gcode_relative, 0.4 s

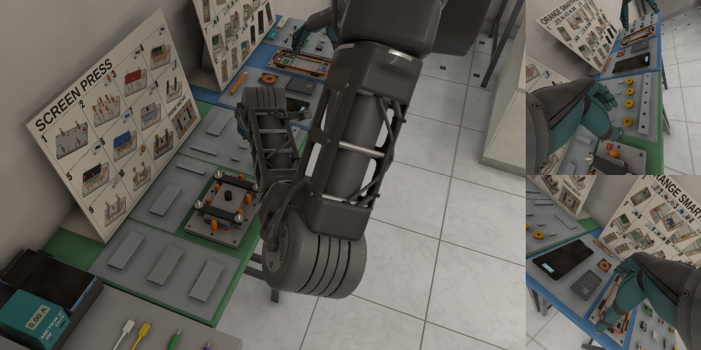R 158 -339 91, 0 0 -100, 100 0 0, 96, tips 15 -12 123, 21 106 124, 4 106 125, -13 107 122. L 240 36 78, -1 0 -100, -44 90 0, 45, tips 15 -18 124, 24 -78 126, 6 -77 125, -10 -40 66. Base. Camera 83 781 801, 13 -67 -73, -98 -21 2

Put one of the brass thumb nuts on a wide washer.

T2 G91 G1 X1.0 Y-7.2 Z-28.6 A0.1 B0.0 C0.8 S38.3
T2 M100 (thumb) 0.0 -0.7 0.0
T2 M100 (index) 0.0 0.8 -0.1
T2 M100 (middle) 0.0 0.2 0.0
T2 M100 (ring) 0.0 -0.1 -0.7
